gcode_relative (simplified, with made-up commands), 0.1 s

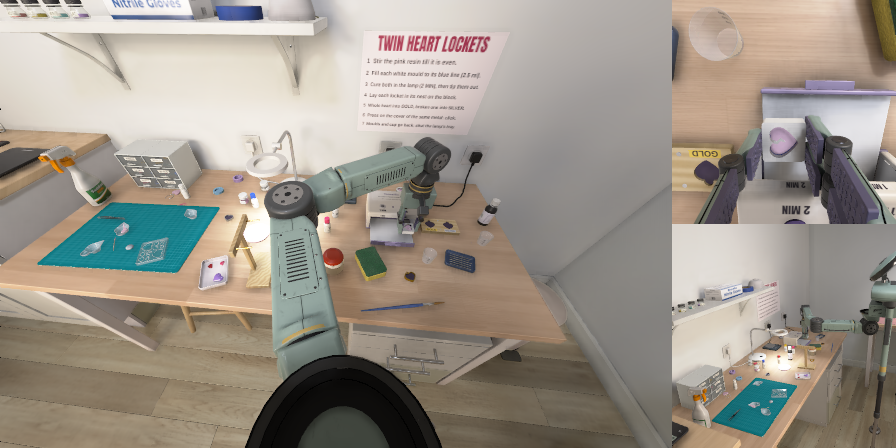R 759 -190 61, 0 -1 -100, 1 100 -1, 37. Base. Head 4 45. Camera 237 6 577, 70 5 -71, 7 -100 0

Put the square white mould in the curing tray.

G91 G1 X0.4 Y2.2 Z-8.4 A0.0 B0.0 C0.0 S33.7
